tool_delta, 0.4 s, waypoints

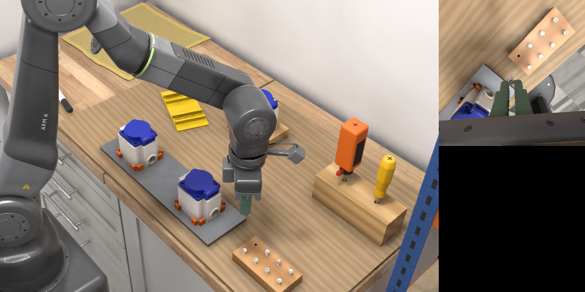R 58 855 779, 0 100 0, 0 0 -100, 8. Base. Camera 991, 1 67 74, 100 -1 0

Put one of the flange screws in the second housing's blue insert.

R395402475500500500497 B500500500
